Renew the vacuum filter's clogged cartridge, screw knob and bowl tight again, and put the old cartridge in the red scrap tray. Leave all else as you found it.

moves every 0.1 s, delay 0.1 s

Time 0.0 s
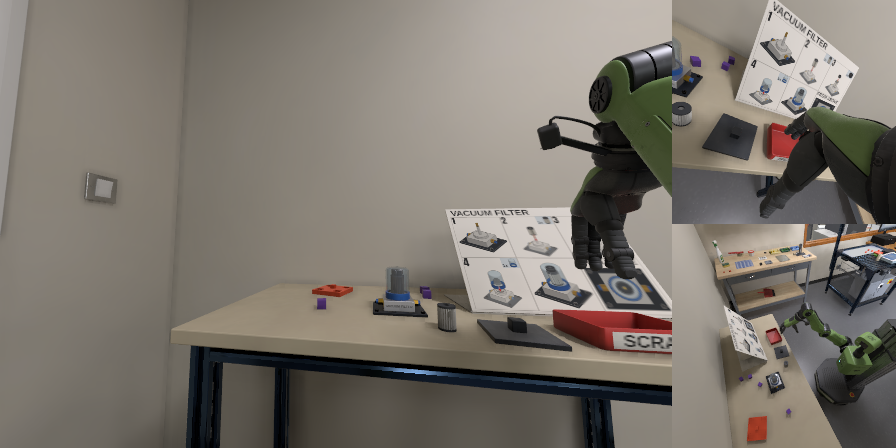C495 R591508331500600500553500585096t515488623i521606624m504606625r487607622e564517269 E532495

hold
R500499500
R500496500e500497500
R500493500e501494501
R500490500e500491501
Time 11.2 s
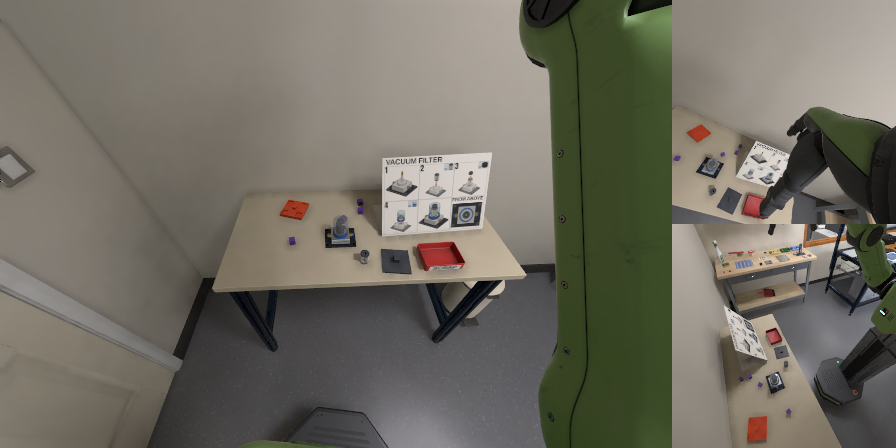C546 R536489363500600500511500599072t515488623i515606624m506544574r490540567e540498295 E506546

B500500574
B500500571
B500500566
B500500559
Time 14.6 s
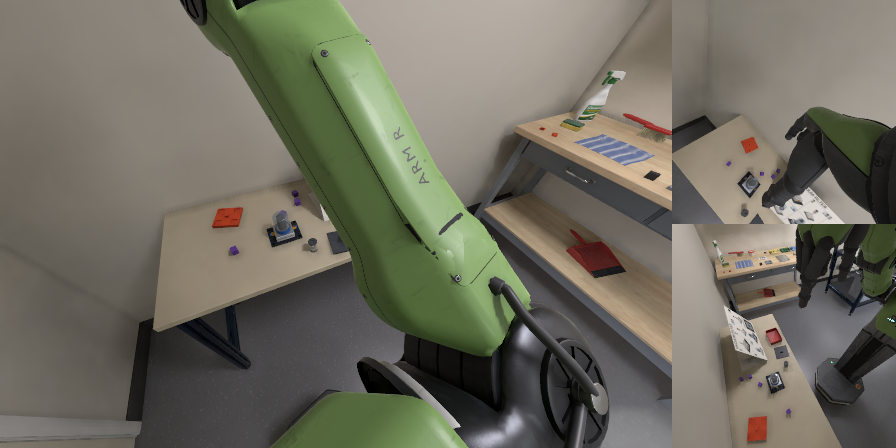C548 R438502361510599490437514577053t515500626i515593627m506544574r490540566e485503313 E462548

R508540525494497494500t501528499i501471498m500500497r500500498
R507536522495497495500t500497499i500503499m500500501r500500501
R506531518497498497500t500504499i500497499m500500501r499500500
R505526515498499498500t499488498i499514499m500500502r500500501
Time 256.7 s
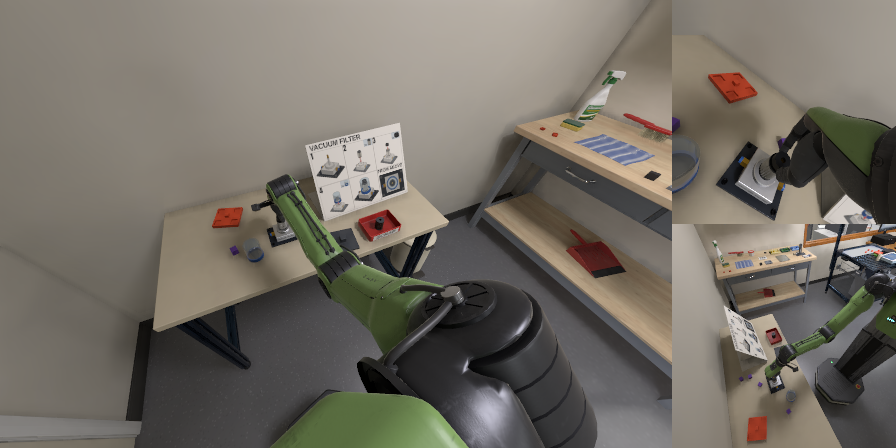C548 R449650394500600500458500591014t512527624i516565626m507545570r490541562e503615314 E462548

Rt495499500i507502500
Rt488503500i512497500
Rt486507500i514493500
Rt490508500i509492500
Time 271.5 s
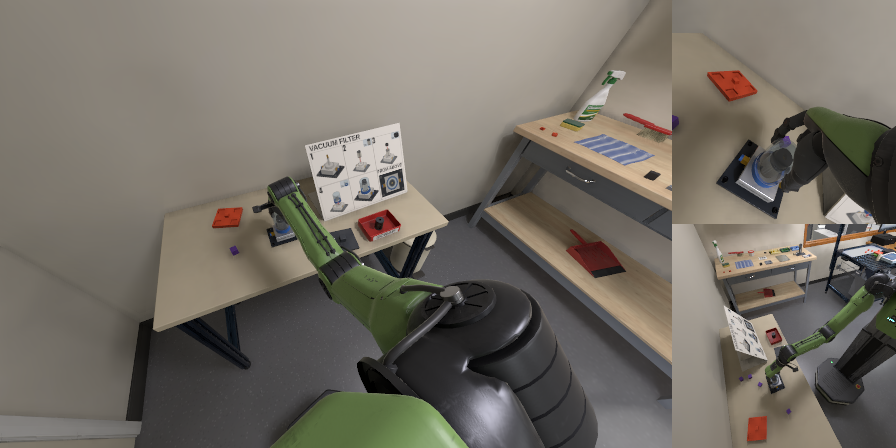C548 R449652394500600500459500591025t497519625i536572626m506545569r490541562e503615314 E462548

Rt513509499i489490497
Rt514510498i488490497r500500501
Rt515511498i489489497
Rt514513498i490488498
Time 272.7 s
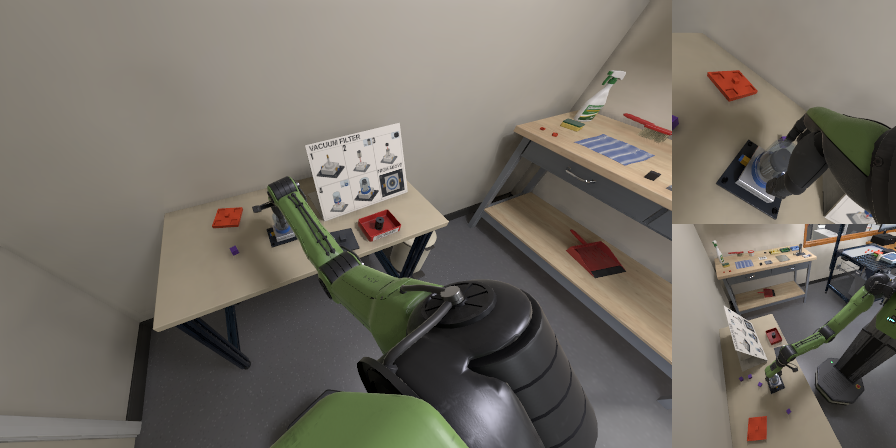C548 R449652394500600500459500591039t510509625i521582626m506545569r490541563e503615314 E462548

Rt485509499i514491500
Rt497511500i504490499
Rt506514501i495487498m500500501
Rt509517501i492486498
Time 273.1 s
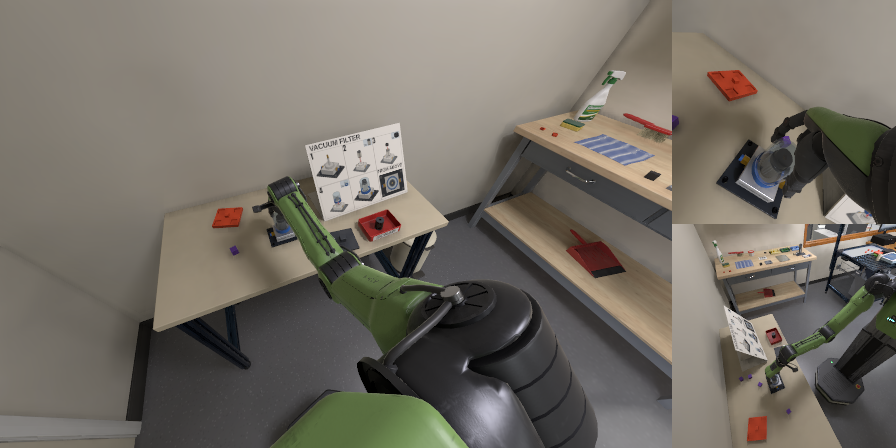C548 R450652394500600500459500591027t493517624i538572625m506545569r490541563e503615314 E462548

Rt511512501i492488498
Rt512510501i492489498
Rt512509501i490489498
Rt513509500i489490498
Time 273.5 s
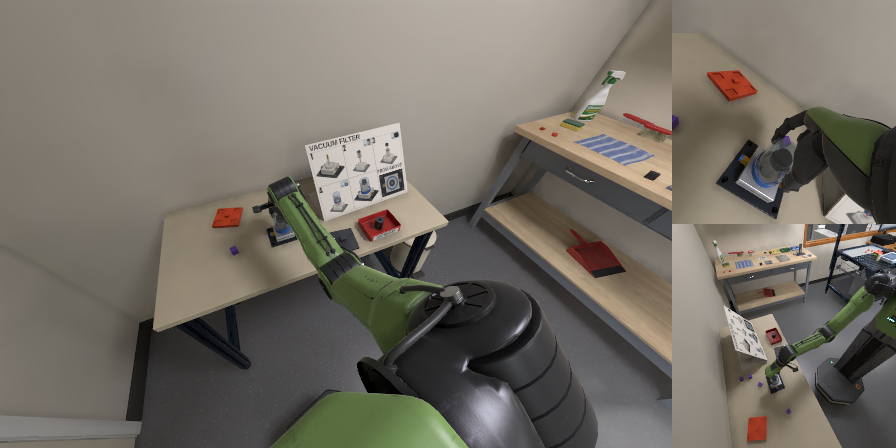C548 R449652394499600500459500591025t498519625i535573626m506545570r490541563e503615314 E462548

Rt514509499i488490497
Rt515510498i488489497
Rt515512498i490488497
Rt513514498i492487498
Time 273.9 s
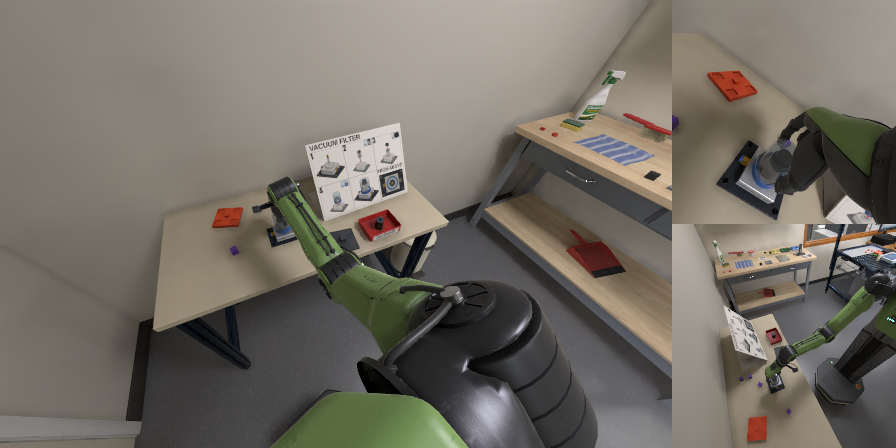C548 R449652394500600500458500591032t509514625i522577626m506545570r490541563e503615314 E462548

Rt510514498i495487498
Rt504499500i496501500
Rt501496500i498503500
Rt499495500i500504500
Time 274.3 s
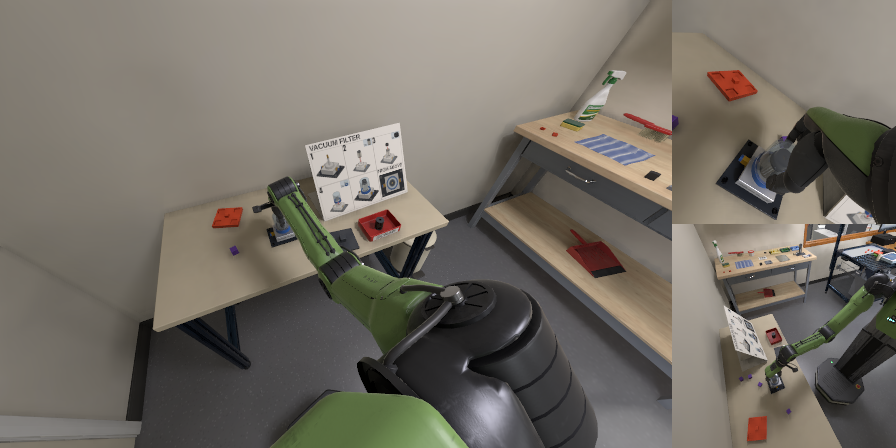C548 R449652394500600500458500591035t518512625i513579625m506545570r490541563e503615314 E462548

Rt492497500i507502500
Rt483501500i516499500
Rt478507499i522494500
Rt481509499i518492500
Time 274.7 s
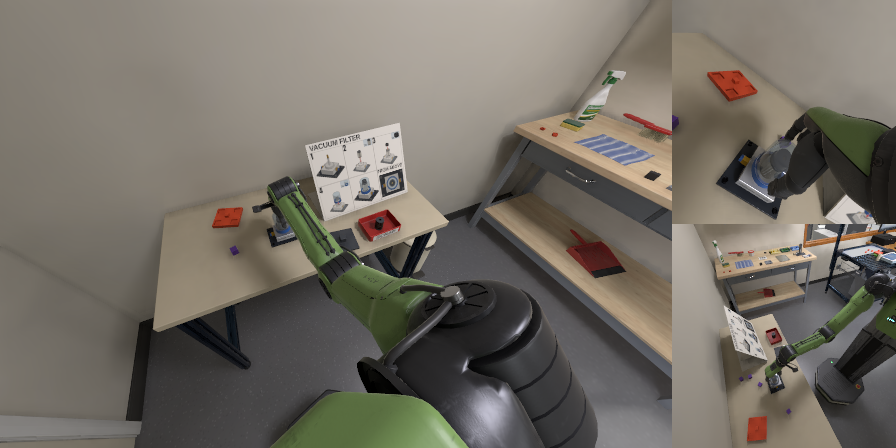C548 R449652394500600500459500591039t505510625i525581626m506545570r490541563e503615314 E462548

Rt492510500i508490500
Rt503513501i498488499
Rt509518502i493486498
Rt512514502i492487498
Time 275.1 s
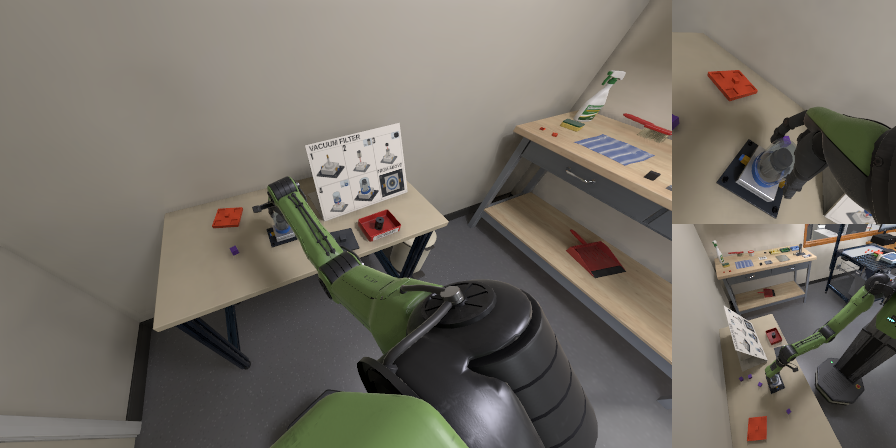C548 R450652394500600500459500591027t493516624i538572626m506545570r490541563e503615314 E462548

Rt512513501
Rt512511501i490489498
Rt512509499i489490497
Rt514509499i488490497
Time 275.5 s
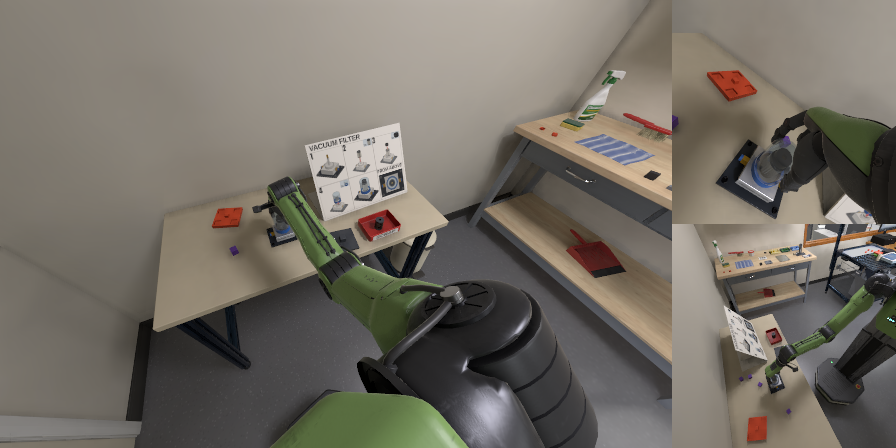C548 R449652394499600500459500591026t499518625i534573626m506545570r490541563e503615314 E462548

Rt515510498i488490497
Rt515511499i489489498
Rt514513498i491488498
Rt511514498i493487498
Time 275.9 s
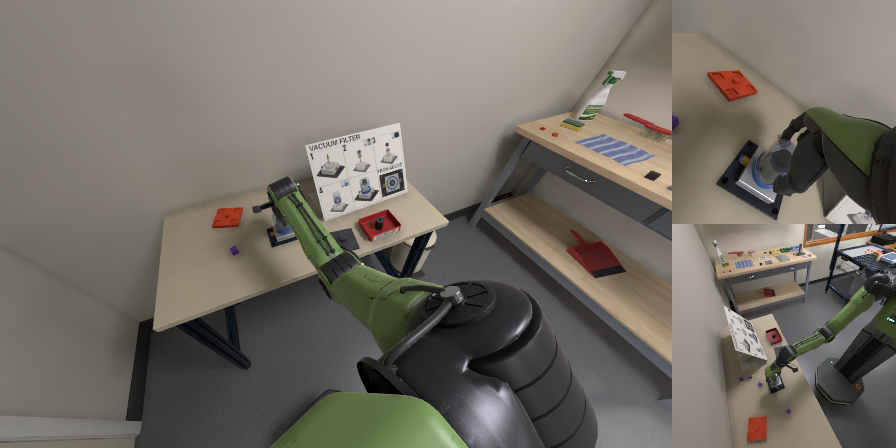C548 R449652394500600500458500591033t511514625i520578626m506545570r490541563e503615314 E462548

Rt505500500i495500500
Rt502497500i497502500
Rt500495500i499504500
Rt496497500i504503500
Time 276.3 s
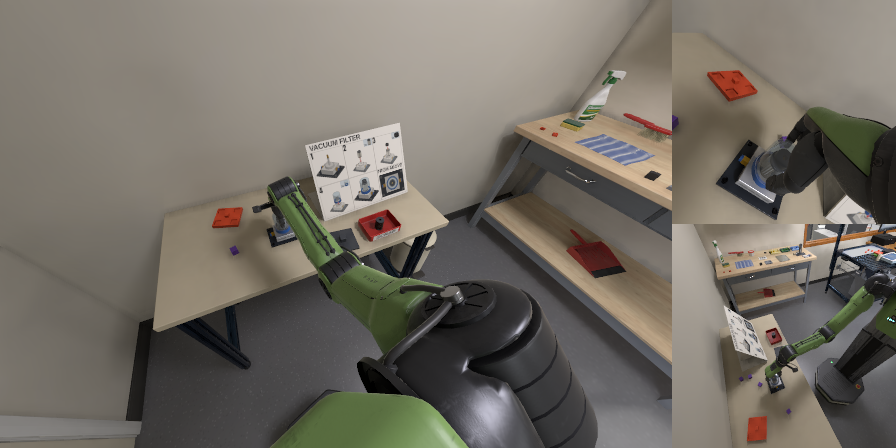C548 R449652394500600500458500591036t518511625i513580625m506545570r490541563e503615314 E462548

Rt487499500i513500500
Rt479505500i520495500
Rt479508499i520492500
Rt488510499i512491500
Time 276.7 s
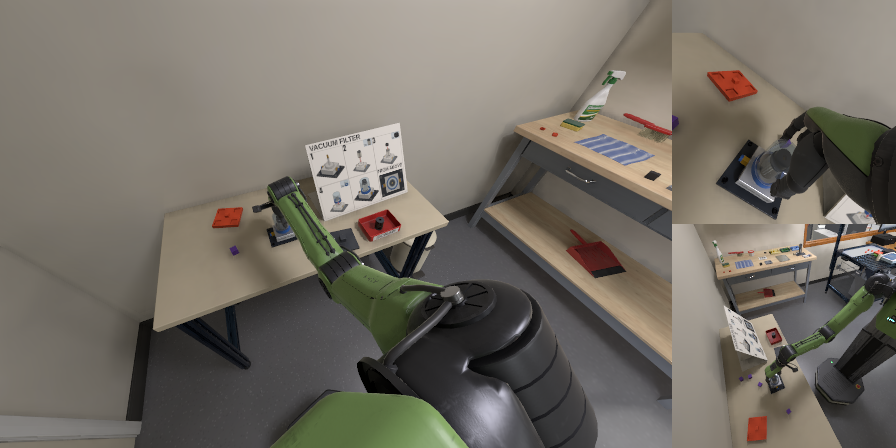C548 R449652394500600500459500591036t500511625i530579626m506545570r490541563e503615314 E462548

Rt499512500i502489499
Rt506516501i494487498
Rt509517501i492486498
Rt511512501i492488498
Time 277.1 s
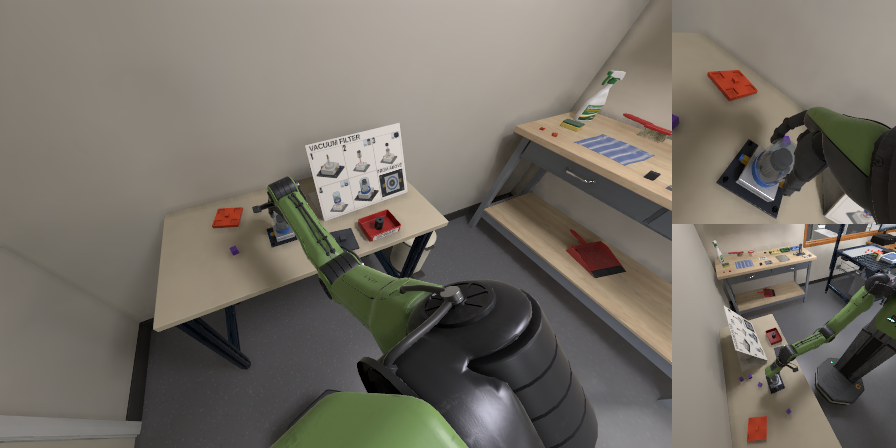C548 R450652394500600500459500591025t494518625i538572625m506545570r490541563e503615314 E462548

Rt511510501i491489498
Rt512509500i489490497
Rt513509499i489490497
Rt514510498i488490497
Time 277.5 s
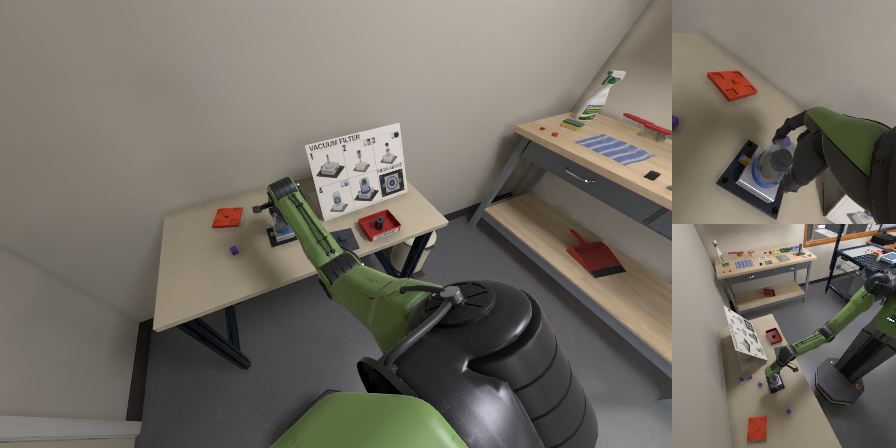C548 R449652394499600500459500591027t500517625i532574626m506545570r490541563e503615314 E462548

Rt515511498i489489497
Rt514512498i490488498
Rt512514498i492487498
Rt509514498
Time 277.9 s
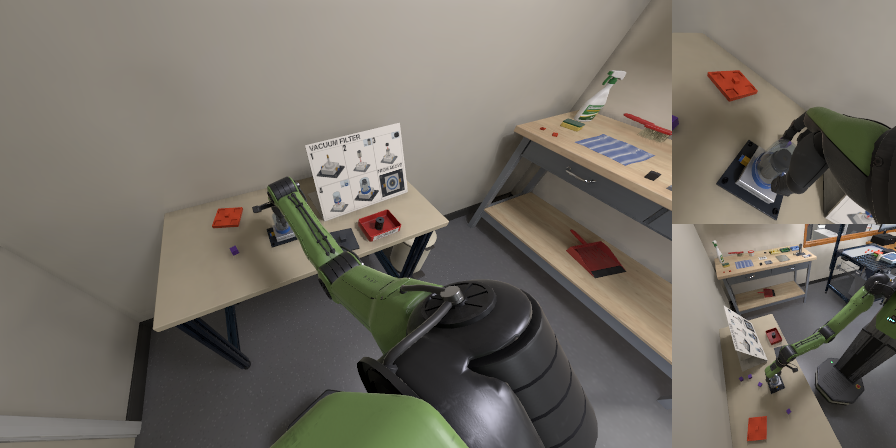C548 R449652394500600500458500591033t514513625i518578625m506545570r490541563e503615314 E462548

Rt503498500i497501500
Rt500495500i499504500
Rt497496500i501504500
Rt490498500i509502500
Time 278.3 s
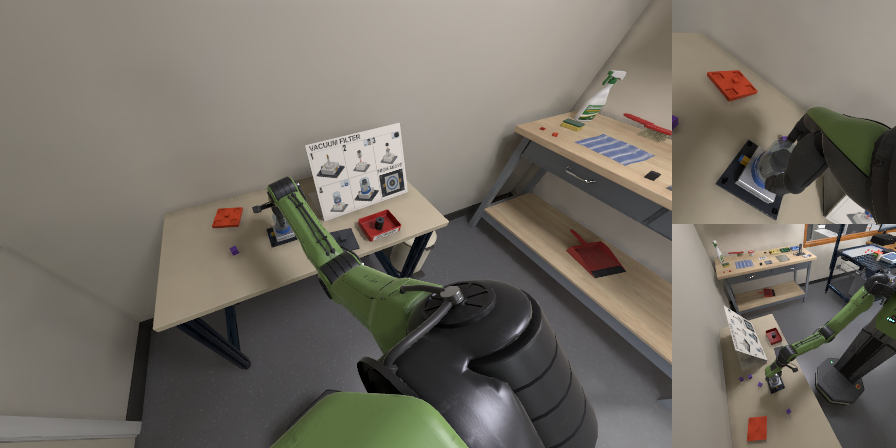C548 R449652394500600500458500591038t518510625i513581625m506545570r490541563e503615314 E462548

Rt482502500i518497500
Rt478507499i522493500
Rt484509499i516491500
Rt494511500i505490500
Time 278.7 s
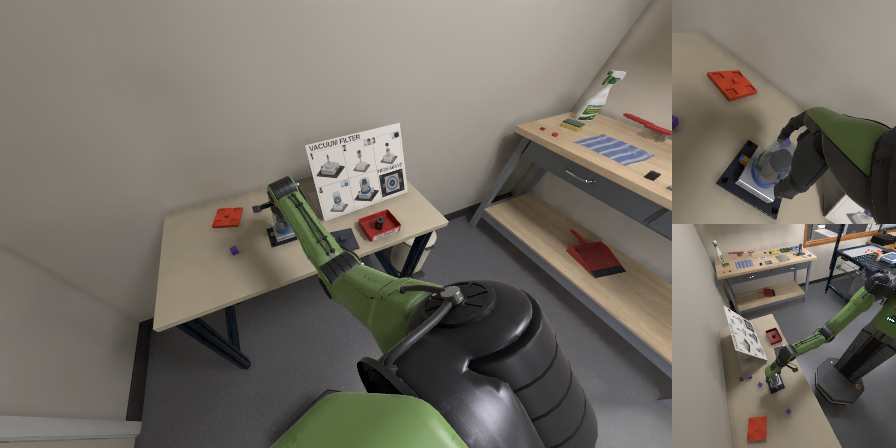C548 R449652394500600500459500591033t497513624i535577625m506545570r490541563e503615314 E462548

Rt504513501i496488499
Rt508516501i492486498
Rt511513502i492488498
Rt511511501i492489498
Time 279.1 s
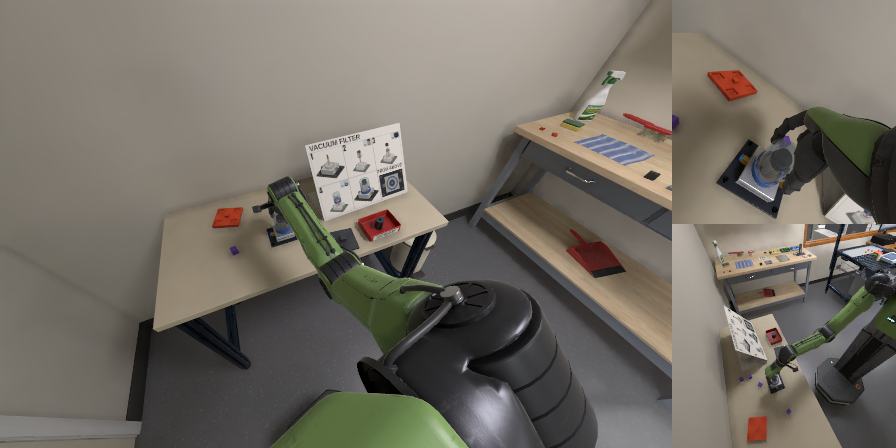C548 R449651394500600500459500591024t494519625i537572626m506545570r490541563e503615314 E462548

Rt512510500i490489497
Rt513510499i489490497
Rt514509499i489490497
Rt515510499i489489498
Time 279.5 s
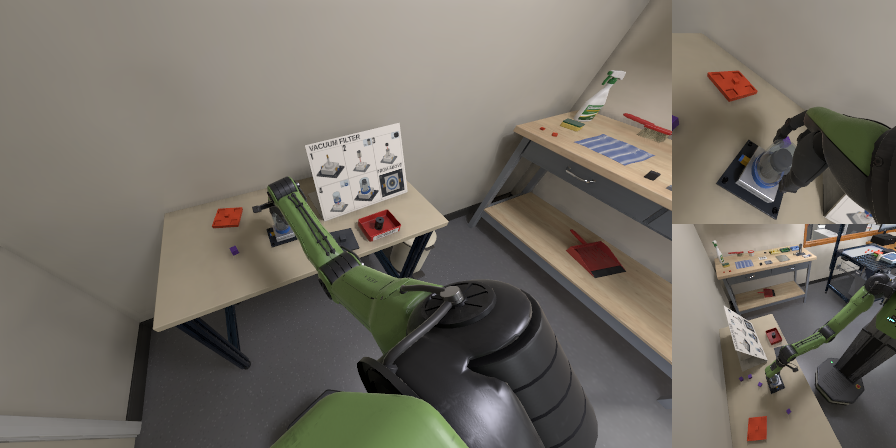C548 R449652394500600500458500591028t502517625i530575626m506545570r490541563e503615314 E462548

Rt514512498i489489498
Rt513513498i491487498
Rt511514498i494486498
Rt504500500i496500500
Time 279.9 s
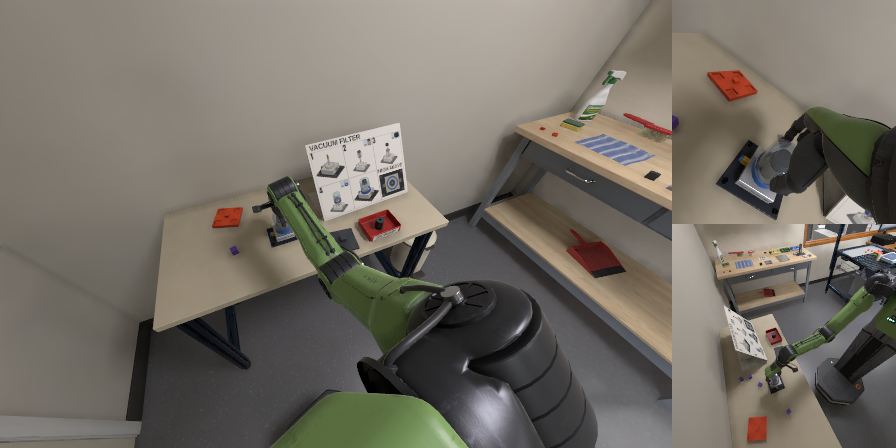C548 R449652394500600500458500591033t515513625i516578626m506545570r490541563e503615314 E462548

Rt502496500i498503500
Rt499496500i499504500
Rt494497500i505502500
Rt485500500i514499500
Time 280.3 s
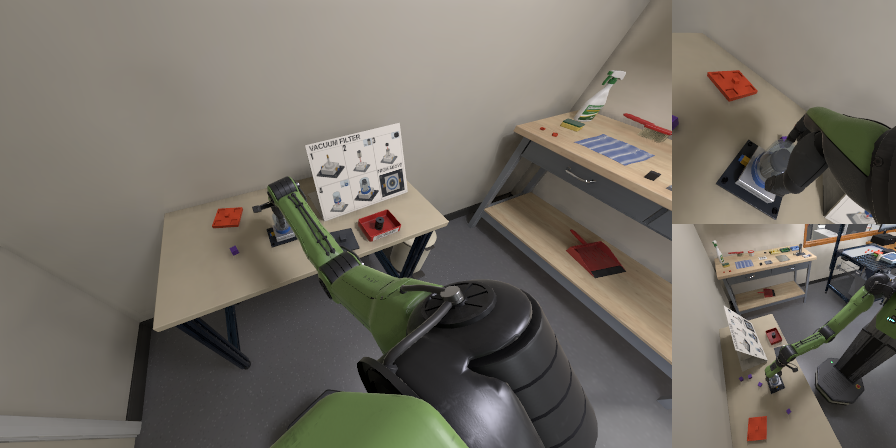C548 R449652394500600500458500591039t518510625i513582626m506545570r490541563e503615314 E462548

Rt478505500i521494500
Rt480509499i520492500
Rt490510499i510491500
Rt501513500i500489499
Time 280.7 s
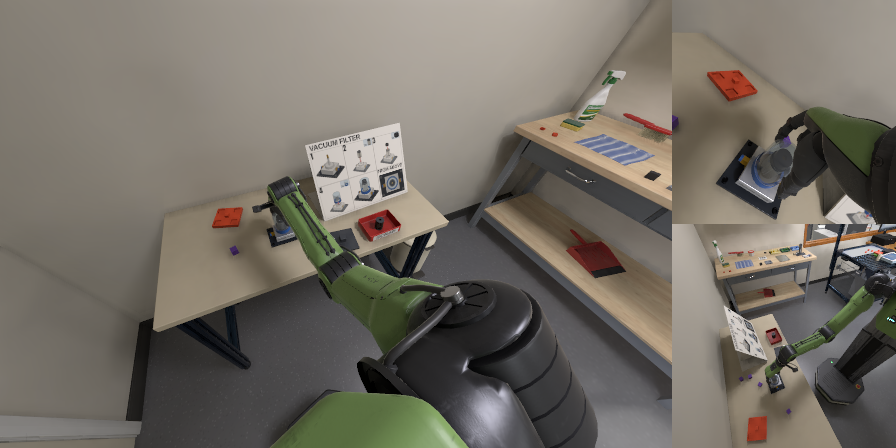C548 R449652394500600500459500591031t494514624i537575626m506545570r490541563e503615314 E462548

Rt507516501i493486498
Rt511513502i492488498
Rt511511501
Rt511510500i491489497
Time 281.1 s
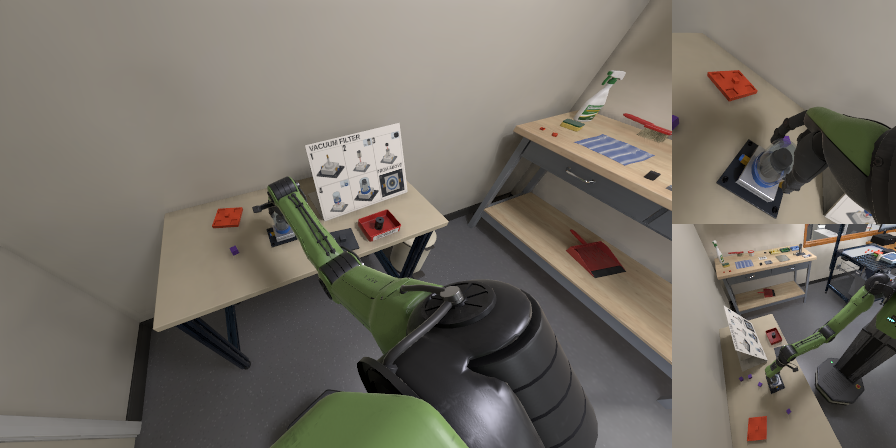C548 R449651394500600500459500591025t496518625i537572626m506545570r490541563e503615314 E462548

Rt512510499i490490497
Rt513509499i489490497
Rt514510499i488490498
Rt514511499i488489498
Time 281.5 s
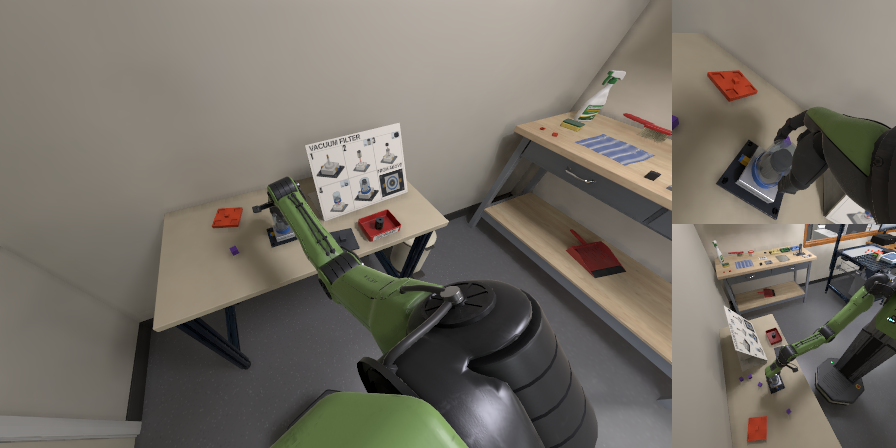C548 R449652394500600500458500591030t503516625i529575626m506545570r490541563e503615314 E462548

Rt514513498i490488498
Rt511514498i492487498
Rt505500499i494500499
Rt502498500i497502500
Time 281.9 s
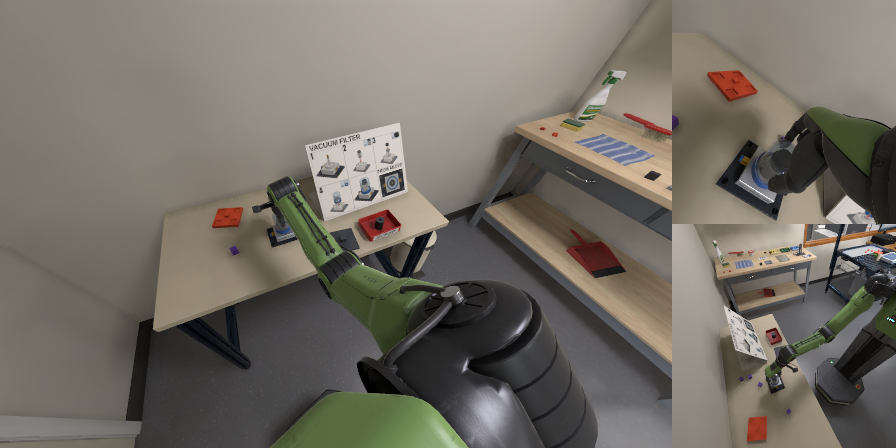C548 R449652394500600500458500591033t517513625i515578626m506545570r490541563e503615314 E462548

Rt501496500i499504500
Rt497497500i502503500
Rt489499500i511501500
Rt480503500i519496500
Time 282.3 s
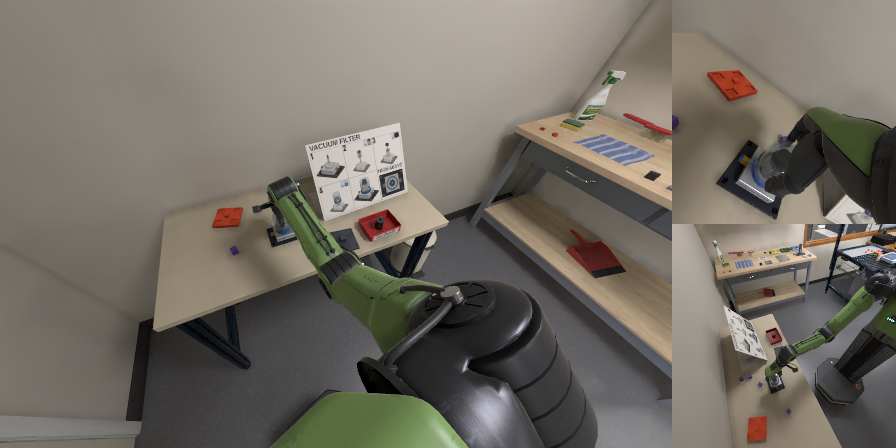C548 R449652394500600500459500591039t516510625i515582625m506545570r490541563e503615314 E462548

Rt478507499i521492500
Rt485509499i514491500
Rt497511500i504490499
Rt506515501i496487498
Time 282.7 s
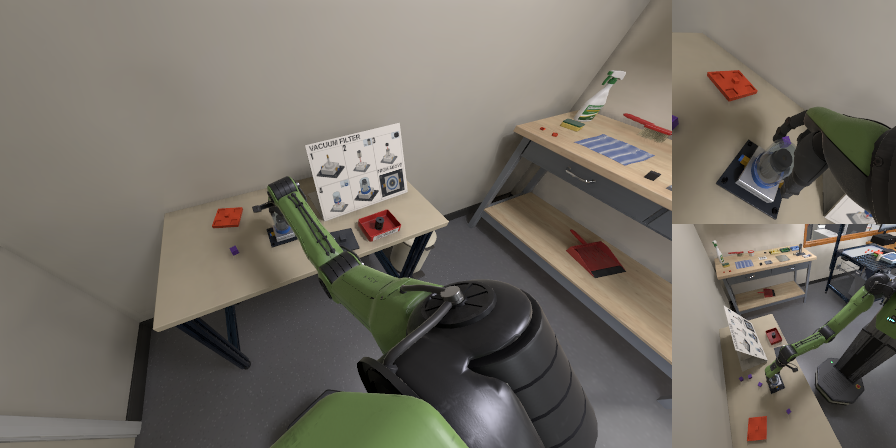C548 R450652394500600500459500591030t492515624i538574626m506545570r490541563e503615314 E462548

Rt509517501i492486498
Rt511512501i492488498
Rt511510501i491489498
Rt512509500i490489497
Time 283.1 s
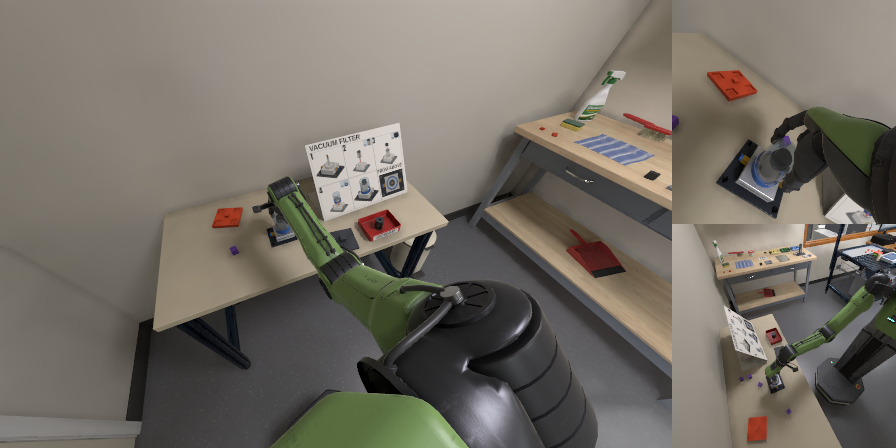C548 R449651394500600500459500591024t496520625i536572626m506545570r490541563e503615314 E462548

Rt513509499i489490497
Rt514509499i488490497
Rt515510499i489489498
Rt515512498i490488498
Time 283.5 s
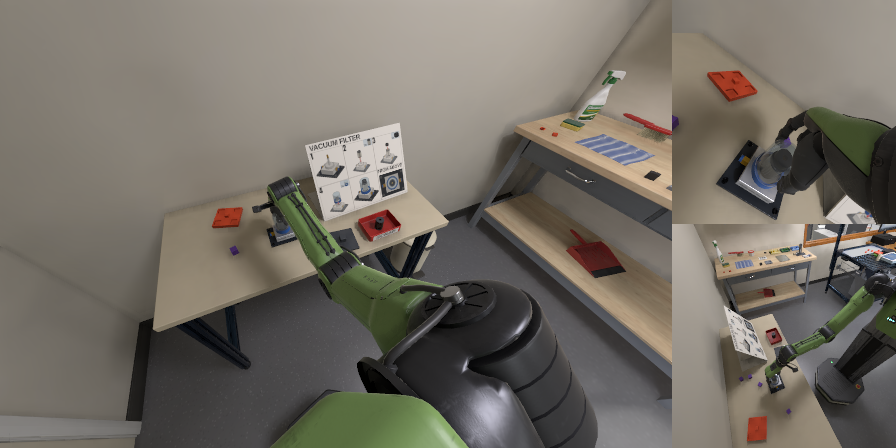C548 R449652394500600500458500591031t505515625i526576625m506545570r490541563e503615314 E462548

Rt513514498i491487498
Rt510514498
Rt503499500i496500500
Rt501496500i499503500
